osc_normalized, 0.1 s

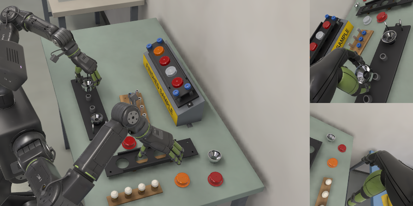R 371 -456 252, 0 0 -100, 87 -50 0, 96, tips 15 -12 123, 21 106 124, 4 106 125, -13 107 122, -28 104 102. L 374 122 103, 1 0 -100, -64 77 0, 46, tips 14 -16 124, 24 -77 125, 6 -77 125, -10 -42 56, -22 -42 51. Base. Camera -95 -1113 1261, 40 60 -70, 86 -51 5

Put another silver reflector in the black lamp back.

[0.000, 0.000, 0.000, 0.000, 0.000, 0.000, -1.00, 0.000, 0.000, 0.000, 0.000, 0.000, 0.000, 0.000, 0.000, 0.000, 0.000, 0.000, 0.000, 0.000, 0.000, 0.000, -0.002, -0.007, 0.000, 0.000, 0.000, 0.000, 0.35, 0.007, -0.001, 0.000, 0.001, -0.006, 0.003, 0.000, 0.000, 0.000, 0.000, 0.000, 0.000, 0.000, 0.000, 0.000, 0.000, 0.000, 0.000]
